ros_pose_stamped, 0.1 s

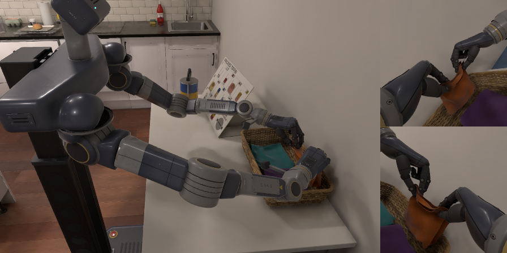R 779 -98 1003, 62 49 -62, 48 38 79, 0, tips 15 39 126, 25 52 126, 6 52 126, -10 43 56, -22 42 51. L 751 -12 1009, 54 -42 -73, -58 44 -68, 0, tips 16 -35 126, 26 -49 125, 9 -51 127, -10 -43 56, -22 -42 51. Base. Camera 291 -755 1604, 6 83 -55, 100 -7 0
right_pose: {position: {x: 0.7786, y: -0.0980, z: 1.0031}, orientation: {x: 0.393, y: 0.809, z: 0.395, w: 0.190}}
right_gripper: {position: 0.0000}
right_thumb: {thumb_x: 0.0149, thumb_y: 0.0387, thumb_z: 0.1256}
right_index: {index_x: 0.0248, index_y: 0.0518, index_z: 0.1261}
right_middle: {middle_x: 0.0062, middle_y: 0.0524, middle_z: 0.1263}
right_ring: {ring_x: -0.0104, ring_y: 0.0431, ring_z: 0.0561}
right_little: {little_x: -0.0220, little_y: 0.0417, little_z: 0.0512}
left_pose: {position: {x: 0.7512, y: -0.0118, z: 1.0089}, orientation: {x: -0.412, y: 0.834, z: -0.331, w: 0.161}}
left_gripper: {position: 0.0000}
left_thumb: {thumb_x: 0.0162, thumb_y: -0.0352, thumb_z: 0.1260}
left_index: {index_x: 0.0258, index_y: -0.0488, index_z: 0.1252}
left_middle: {middle_x: 0.0089, middle_y: -0.0509, middle_z: 0.1274}
left_ring: {ring_x: -0.0101, ring_y: -0.0432, ring_z: 0.0559}
left_little: {little_x: -0.0218, little_y: -0.0415, little_z: 0.0511}
base: {forward: 0.0000, left: 0.0000, turn_left: 0.000}

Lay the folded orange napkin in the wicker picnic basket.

right_pose: {position: {x: 0.7778, y: -0.1015, z: 0.9998}, orientation: {x: 0.393, y: 0.809, z: 0.392, w: 0.192}}
right_thumb: {thumb_x: 0.0170, thumb_y: 0.0637, thumb_z: 0.1160}
right_index: {index_x: 0.0207, index_y: 0.0393, index_z: 0.1209}
right_middle: {middle_x: 0.0052, middle_y: 0.0407, middle_z: 0.1198}
right_ring: {ring_x: -0.0107, ring_y: 0.0431, ring_z: 0.0556}
right_little: {little_x: -0.0213, little_y: 0.0408, little_z: 0.0518}
left_pose: {position: {x: 0.7484, y: -0.0115, z: 1.0049}, orientation: {x: -0.408, y: 0.837, z: -0.328, w: 0.161}}
left_thumb: {thumb_x: 0.0178, thumb_y: -0.0630, thumb_z: 0.1151}
left_index: {index_x: 0.0208, index_y: -0.0381, index_z: 0.1207}
left_middle: {middle_x: 0.0046, middle_y: -0.0371, middle_z: 0.1196}
left_ring: {ring_x: -0.0102, ring_y: -0.0435, ring_z: 0.0556}
left_little: {little_x: -0.0214, little_y: -0.0415, little_z: 0.0512}
base: {forward: -0.0001, left: 0.0001, turn_left: 0.000}
